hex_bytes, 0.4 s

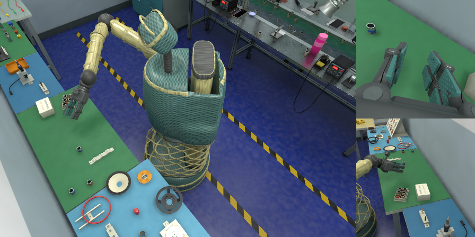R -602 1091 814, -42 53 -74, -87 -1 49, 41. Camera 1987, 1 81 59, 100 -1 0

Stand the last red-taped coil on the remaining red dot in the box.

98D436A677D87E1816A36
